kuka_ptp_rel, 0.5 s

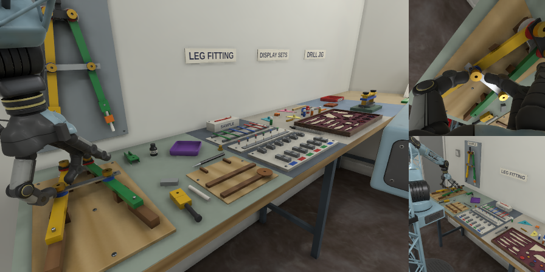R joints -70 60 -45 83 40 54 69, 649 501 52, 6 -8 -99, 59 -80 10, 29, tips 0 -28 158, 30 124 157, 0 25 160, -30 122 159. Torso joints 489. Camera 140 532 297, 71 -63 -33, -67 -74 -4

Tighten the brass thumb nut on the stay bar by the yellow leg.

PTP_REL {A1 2.03, A2 -2.60, A3 4.24, A4 1.42, A5 -2.77, A6 -3.67, A7 -18.75}
GRIP(29.0)
SET_ring({ring_x 0.0, ring_y 1.5, ring_z -2.0})
SET_torso({t1 1.2})
